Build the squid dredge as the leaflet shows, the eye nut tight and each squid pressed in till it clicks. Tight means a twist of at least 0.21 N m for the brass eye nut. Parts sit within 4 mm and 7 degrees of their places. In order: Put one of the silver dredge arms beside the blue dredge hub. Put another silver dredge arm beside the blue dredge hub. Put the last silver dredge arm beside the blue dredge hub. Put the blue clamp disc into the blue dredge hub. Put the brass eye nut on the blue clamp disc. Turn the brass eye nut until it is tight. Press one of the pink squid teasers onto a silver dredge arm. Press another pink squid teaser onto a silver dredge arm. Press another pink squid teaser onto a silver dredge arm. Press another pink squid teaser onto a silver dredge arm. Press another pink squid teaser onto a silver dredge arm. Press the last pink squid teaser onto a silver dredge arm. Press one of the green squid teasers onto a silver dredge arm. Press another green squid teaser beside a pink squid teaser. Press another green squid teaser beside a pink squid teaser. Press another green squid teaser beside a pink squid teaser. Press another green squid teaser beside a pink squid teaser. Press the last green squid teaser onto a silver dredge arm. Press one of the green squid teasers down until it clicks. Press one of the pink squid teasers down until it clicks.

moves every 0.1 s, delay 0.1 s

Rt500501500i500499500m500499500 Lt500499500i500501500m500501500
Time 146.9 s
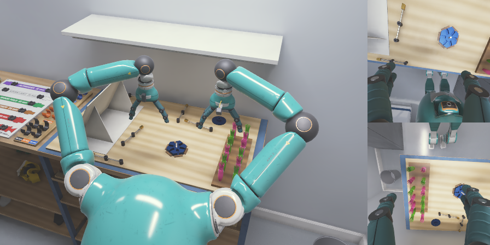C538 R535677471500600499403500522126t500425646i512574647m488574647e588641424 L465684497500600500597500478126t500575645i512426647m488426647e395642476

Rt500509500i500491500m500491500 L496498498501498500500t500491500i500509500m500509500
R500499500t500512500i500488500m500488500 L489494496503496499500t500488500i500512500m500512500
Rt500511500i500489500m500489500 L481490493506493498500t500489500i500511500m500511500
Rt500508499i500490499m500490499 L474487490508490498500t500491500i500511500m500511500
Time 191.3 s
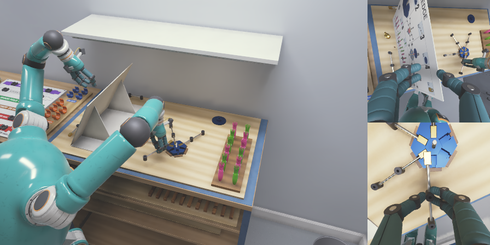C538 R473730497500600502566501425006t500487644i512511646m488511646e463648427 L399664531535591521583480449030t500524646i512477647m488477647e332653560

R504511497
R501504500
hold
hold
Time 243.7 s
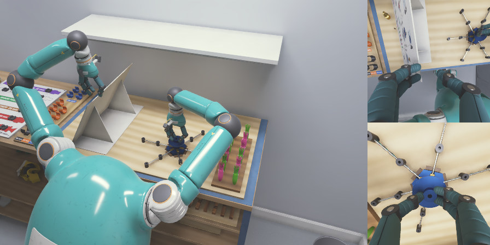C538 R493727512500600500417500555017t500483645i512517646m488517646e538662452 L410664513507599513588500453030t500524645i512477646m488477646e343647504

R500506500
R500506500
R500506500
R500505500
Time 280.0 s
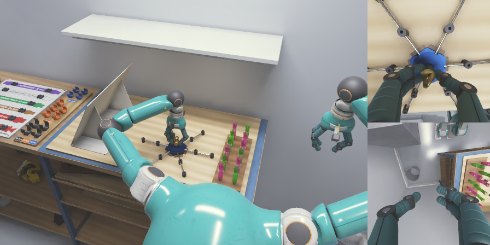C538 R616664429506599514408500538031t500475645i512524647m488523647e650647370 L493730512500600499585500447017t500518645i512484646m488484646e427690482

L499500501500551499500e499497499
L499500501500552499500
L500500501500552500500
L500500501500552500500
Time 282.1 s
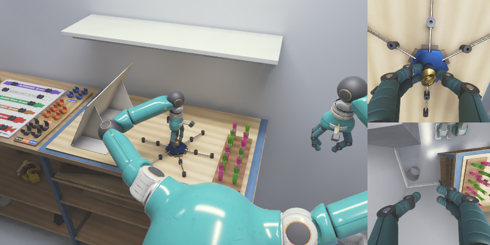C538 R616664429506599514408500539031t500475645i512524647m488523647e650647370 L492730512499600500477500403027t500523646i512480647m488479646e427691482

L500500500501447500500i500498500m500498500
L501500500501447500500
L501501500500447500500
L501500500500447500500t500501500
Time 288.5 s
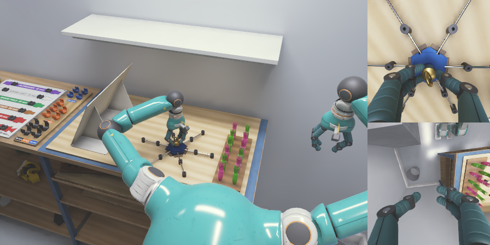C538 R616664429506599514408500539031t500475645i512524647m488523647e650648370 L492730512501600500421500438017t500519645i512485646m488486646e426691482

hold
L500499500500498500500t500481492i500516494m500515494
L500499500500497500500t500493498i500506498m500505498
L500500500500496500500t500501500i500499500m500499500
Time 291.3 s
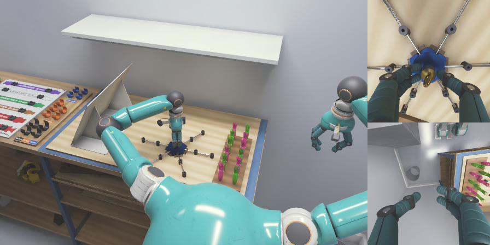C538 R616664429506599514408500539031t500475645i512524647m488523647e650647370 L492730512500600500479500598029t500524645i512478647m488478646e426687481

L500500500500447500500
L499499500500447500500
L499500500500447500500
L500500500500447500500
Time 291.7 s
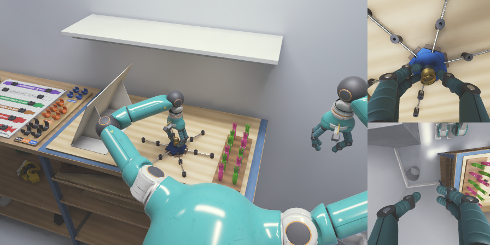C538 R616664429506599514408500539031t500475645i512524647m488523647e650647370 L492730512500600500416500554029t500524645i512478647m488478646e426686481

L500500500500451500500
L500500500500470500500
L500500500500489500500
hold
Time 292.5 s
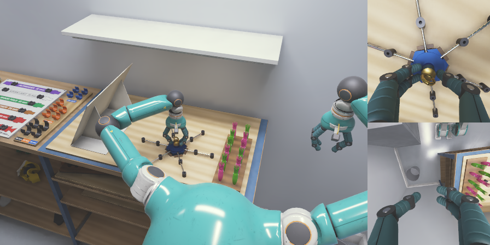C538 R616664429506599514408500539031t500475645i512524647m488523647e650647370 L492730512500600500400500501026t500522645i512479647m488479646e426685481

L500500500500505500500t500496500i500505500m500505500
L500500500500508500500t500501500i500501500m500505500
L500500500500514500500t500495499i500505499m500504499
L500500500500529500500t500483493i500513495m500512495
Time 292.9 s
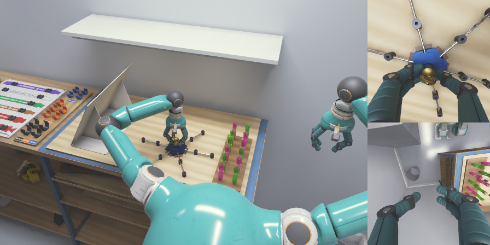C538 R616664429506599514408500539031t500475645i512524647m488523647e650647370 L492730512500600500401500511022t500521646i512482647m488483647e426686481

L500500500500544500500t500477489i500518492m500515493
L500500500500551500500t500478490i500517493
L500500500500552500500t500478490i500517493m500516493
L500499500500552500500
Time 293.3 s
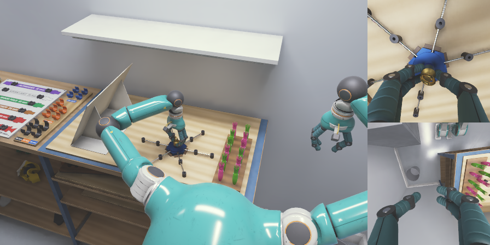C538 R616664429506599514408500539031t500475645i512524647m488523647e650647370 L492730512500600500428500569017t500518645i512484646m488484646e426687481

L500499500500552500500t500478490i500518493e500499500
L500499500500552500500t500477490m500517494
L500499500500552500500t500477489i500519492m500518493
L500500500500552500500t500476489
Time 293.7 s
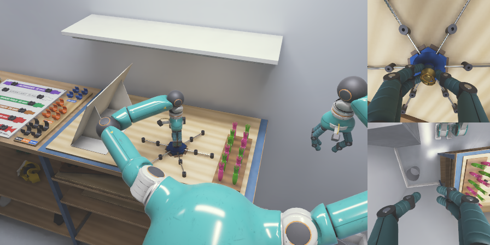C538 R616664429506599514408500539031t500475645i512524647m488523647e650647370 L492730512500600500498500600017t500518645i512484646m488484646e426687481

L500500499501552500500i500520492m500519492
L500500499501552500500
L500500499500552500500t500475488i500521491m500520492
L500500500500552500500t500473487i500522491m500521491
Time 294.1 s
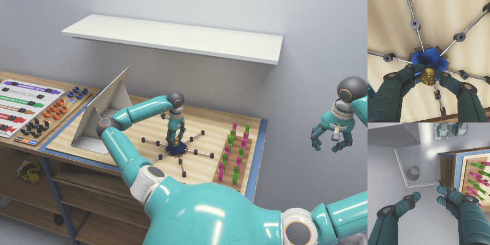C538 R616664429506599514408500539031t500475645i512524647m488523647e650647370 L493730512500600500569500572017t500518645i512484646m488484646e426688481

L500499500500551500500t500472486i500522490e500499500
L500499500500544500500i500523490m500522490
L500500500500537500500t500472485
L500500500500534500500t500471485i500524489
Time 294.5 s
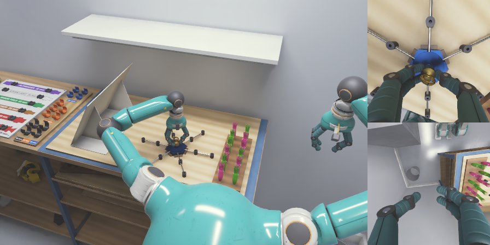C538 R616664429506599514408500538031t500475645i512524647m488523647e650647370 L493730512500600500599500511017t500518645i512484646m488485646e426689481

L500499500500533500500m500523490
L500499500500532500500
L500499500500532500500
L500499500500533500500
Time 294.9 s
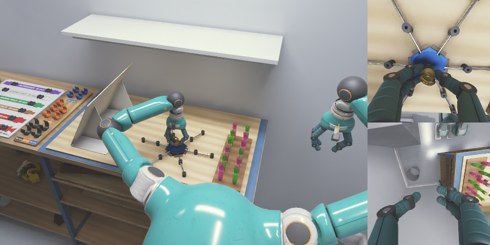C538 R616664429506599514408500538031t500475645i512524647m488523647e650647370 L493730512500600500593500462017t500518645i512484646m488485646e426689482

L500499500500533499500
L500499500500533499500
L500499500500533500500
L500499500500533500500
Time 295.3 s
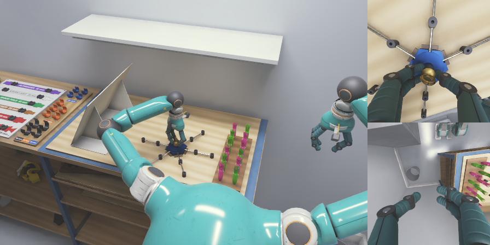C538 R616664429506599514408500539031t500475645i512524647m488523647e650647370 L492730512500600500563500423017t500518645i512484646m488485646e426690481

L500499500500533500500
L500499500500533500500e500499500
L500499500499533500500
L500499500499533500500
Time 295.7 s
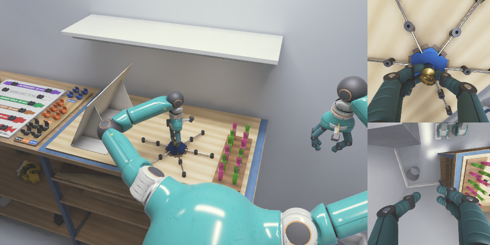C538 R616664429506599514408500538031t500475645i512524647m488523647e650647370 L492730511500600500519500402017t500518645i512484646m488485646e426691482

L500499500500531500500
L500499500500524500500
L500500500500500500500
hold
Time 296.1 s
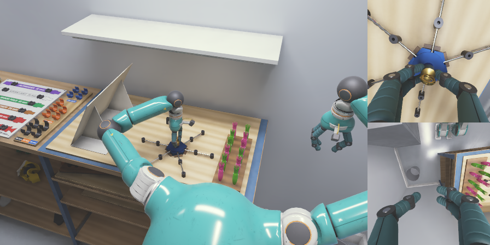C538 R616664429506599514408500539031t500475645i512524647m488523647e650647370 L492730512500600500483500402017t500518645i512484646m488485646e426691482

hold
hold
hold
L500500500500502500500
L500500500500509500500
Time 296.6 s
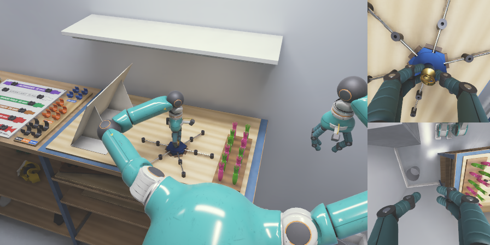C538 R616664429506599514408500539031t500475645i512524647m488523647e650647370 L492730512500600500490500401017t500518645i512484646m488485646e426691482

L500499500500516500500
L500499500500512500500
L500500500500505500500
hold
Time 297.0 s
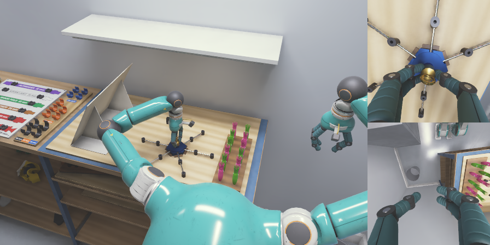C538 R616664429506599514408500539031t500475645i512524647m488523647e650647370 L492730512500600500475500403017t500518645i512484646m488485646e426691481

hold
L500500500499494500500
L500499500499487500500
L500499500500490500500
hold
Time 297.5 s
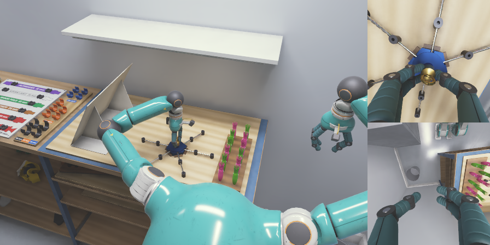C538 R616664429506599514408500539031t500475645i512524647m488523647e650647370 L492730512500600500485500401017t500518645i512484646m488485646e426691482

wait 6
Lt500485494i500513496m500512496
Lt500499500i500501500m500501500
Lt500501500i500499500m500499500
L500499500t500502500i500497500m500498500
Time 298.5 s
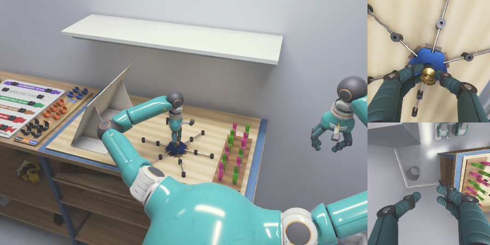C538 R616664429506599514408500539031t500475645i512524647m488523647e650647370 L492730512500600500488500401019t500520645i512483647m488484647e426691481

Lt500503499i500497499m500497499
Lt500506500i500493500m500492500
Lt500506500i500493500m500491500
Lt500503500i500495500m500494500
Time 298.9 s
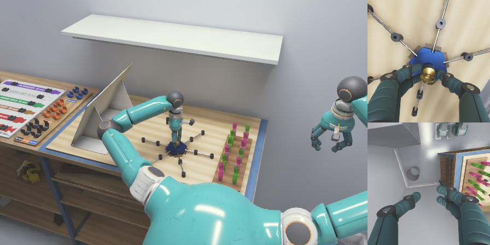C538 R616664429506599514408500539031t500475645i512524647m488523647e650647370 L492730512500600500488500401029t500524645i512478647m488479646e426691482

Lt500501500i500498500m500498500
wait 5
L500501500
hold
hold
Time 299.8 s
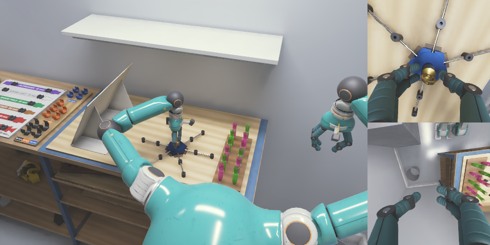C538 R616664429506599514408500539031t500475645i512524647m488523647e650647370 L492730512500600500488500401034t500526645i512475647m488475647e426691482

hold
L500490500t500505500i500496500m500495500e501490500
L501479499e501484500
L502468498500499500500i500496500m500496500e504478501
Re500500499 L505463494500498500500e506474501
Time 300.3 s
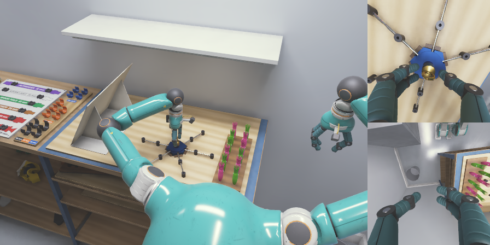C538 R616664429506599514408500539031t500475645i512524647m488523647e650647370 L492726511500600500487500401040t500529645i512472647m488472647e427687482

L519470479500494500500e512477504
L532482462499489500500e518484508
L540487454500486500500e524485511
L541490453500486500500e531489514
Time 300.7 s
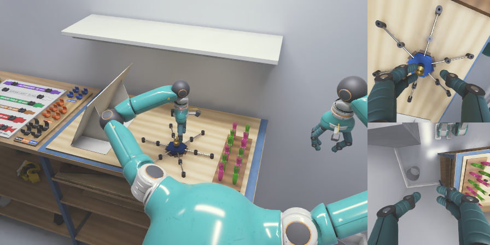C538 R616664429506599514408500539031t500475645i512524647m488523647e650647370 L500713502500600500497500400044t500531645i512470647m488470647e431678483

L541490453499486500500e536487514
L540491453499485500500e538481511
L540491454499485499500e542481509
L540492455499485499500e545484508
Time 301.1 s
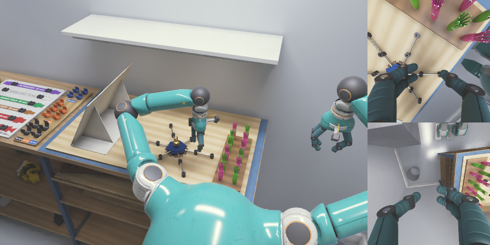C538 R616664429506599514408500539031t500475645i512524647m488523647e650647370 L518709482499600500518500402044t500531645i512470647m488470647e447671489

L537496460500486500500e546487506
L533501467500488500500e542490503
L526507478499490499500e530495501
L518512488499492499500
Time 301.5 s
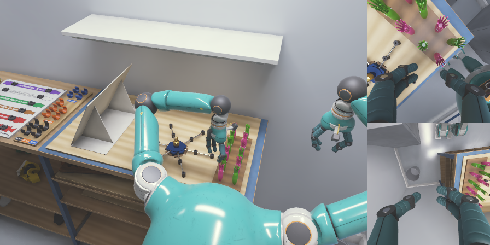C538 R616664429506599514408500539031t500475645i512524647m488523647e650647370 L534707464499600500537501407044t500531645i512470647m488470647e467665492

L509509495500495500500
hold
hold
hold
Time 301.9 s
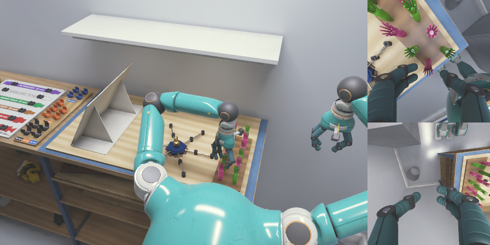C538 R616664429506599514408500539031t500475645i512524647m488523647e650647370 L539710461499600500545500411044t500531645i512470647m488470647e473665492

L500507499t500496500i500505500m500505500
L499516497500501499500
L499525497t500496500i500505500m500505500
L499529499t500496500i500505500m500505500
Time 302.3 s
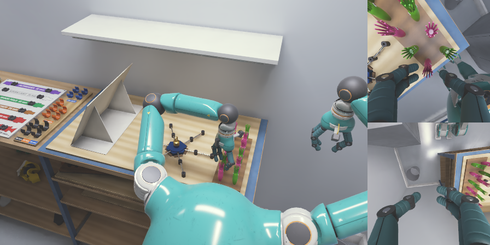C538 R616664429506599514408500538031t500475645i512524647m488523647e650647370 L539714460500600500544500410038t500529645i512473647m488473647e472667492

L500526500t500496500i500505500m500505500
L500519500t500496500i500505500m500505500
L500511500t500496500i500505500m500505500
Lt500496500i500505500m500505500
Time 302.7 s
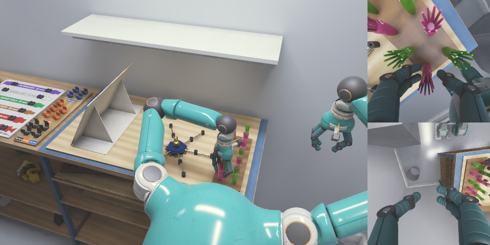C538 R616664429506599514408500539031t500475645i512524647m488523647e650647370 L539725460500600500544500410028t500524645i512479647m488479647e472673494

Lt500496501i500505500m500505500
Lt500496501i500505500m500505500
Lt500496500i500505500m500505500
Lt500494500i500505500m500505500
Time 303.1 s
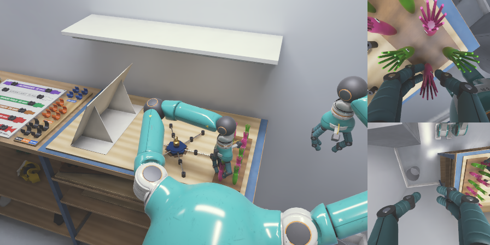C538 R616664429506599514408500539031t500475645i512524647m488523647e650647370 L539726460500600500544500410018t500520646i512484647m488484647e472674494

Lt500499500i500505500m500505500
Lt500492497i500506498m500506498
Lt500477488i500518491m500517491
Lt500463477i500527485m500527485
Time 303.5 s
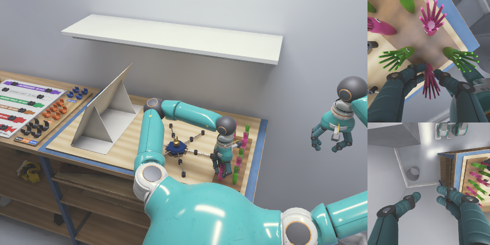C538 R616664429506599514408500539031t500475645i512524647m488523647e650647370 L539725460500600500544500410014t500518646i512487647m488487647e472674494

L500498500t500461473i500530482m500530482
L500491500t500462475i500529483m500530483
L499482500
L495474504t500464476
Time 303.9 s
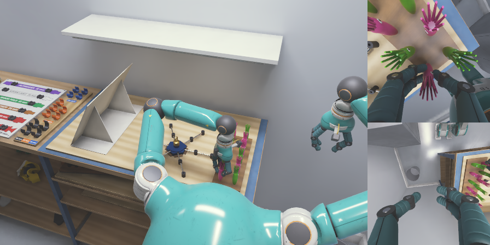C538 R616664429506599514408500539031t500475645i512524647m488523647e650647370 L539724460500600500544500410009t500515644i512489646m488488646e472673494

L488472510
L475480520500501500500e467492495
L462490530500502500500e450499493
L455497536500502500500e443504489
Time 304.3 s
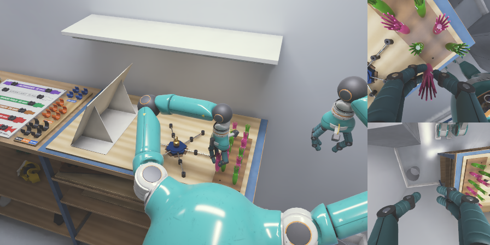C538 R616664429505599514408500539031t500475645i512524647m488523647e650647370 L533714465501600500543500410009t500515644i512489646m488488646e464668492

L454499537501502500500
L454500537501502501500
L455500537501502501500
L455501537501502500500
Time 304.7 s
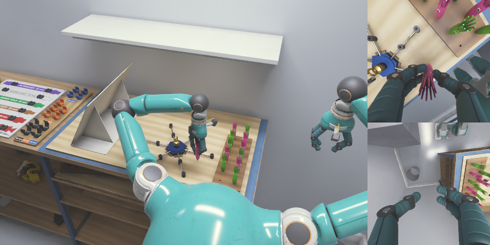C538 R616664429506599514408500538031t500475645i512524647m488523647e650647370 L513713481501600501541500409009t500515644i512489646m488488646e440671486

L455501537501502500500
L455501538501502501500
L456502539501502501500e474498478
L458503540502502501500e480497481
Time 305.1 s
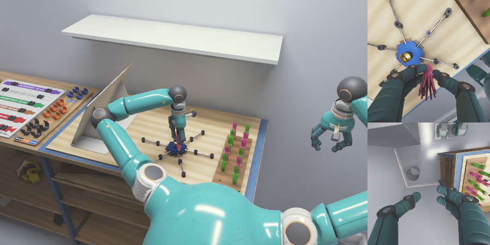C538 R616664429506599514408500538031t500475645i512524647m488523647e650647370 L493713497501600501538501408009t500515644i512489646m488488646e423672476

L461503539502502500500
L465504536501502500500
L470505530
L480510520501501501500
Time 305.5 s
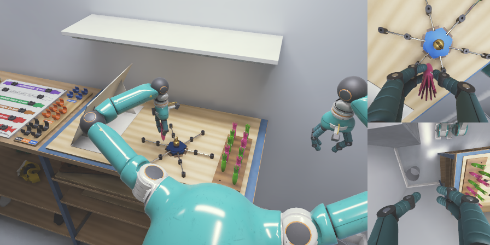C538 R616664429506599514408500538031t500475645i512524647m488523647e650647370 L476714514501600502536502407009t500515644i512489646m488488646e416672469

L489513511t500464477i500530483m500531482
L496509504
L499503501
hold
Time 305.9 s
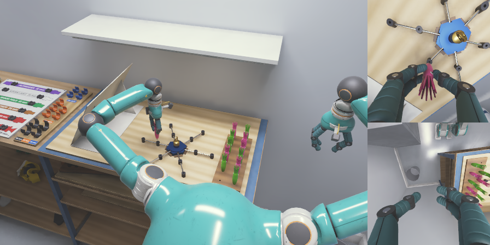C538 R616664429506599514408500539031t500475645i512524647m488523647e650647370 L470719520501600503535503406009t500515644i512489646m488488646e415673468

hold
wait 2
L501501499
L502503499498500500500
L502504499497500500500
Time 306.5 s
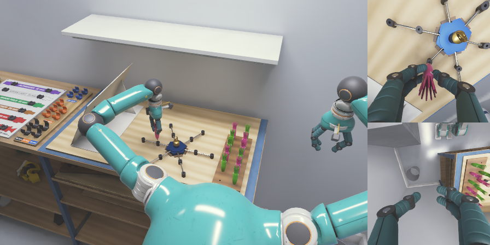C538 R616664429506599514408500539031t500475645i512524647m488523647e650647370 L470719520501600503535503406009t500515644i512489646m488488646e415673468

L501504500
L500503500
L500503500
L500505500
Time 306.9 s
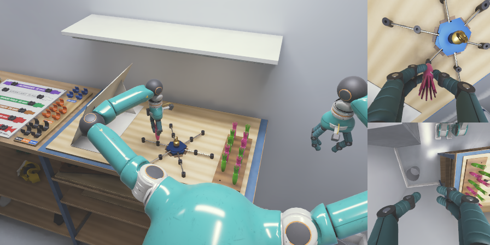C538 R616664429506599514408500539031t500475645i512524647m488523647e650647370 L471721519501600501535500406009t500515644i512489646m488488646e416673469

L500506500
L500505500
hold
hold
